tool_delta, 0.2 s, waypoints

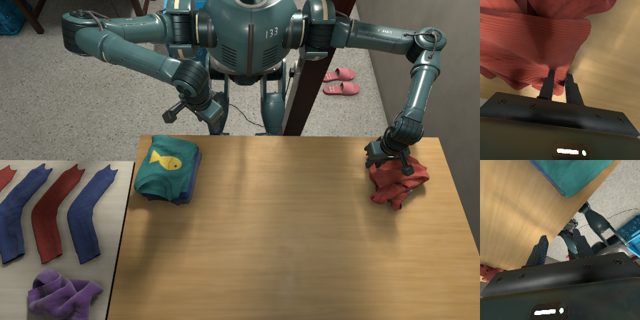R -78 678 443, 10 99 11, -75 0 66, 48. L 457 841 392, 2 100 0, -100 2 -5, 21. Base. Camera 859, 1 90 43, 100 -2 0

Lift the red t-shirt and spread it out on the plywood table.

R500500500 L500499502499499500496 B500500500
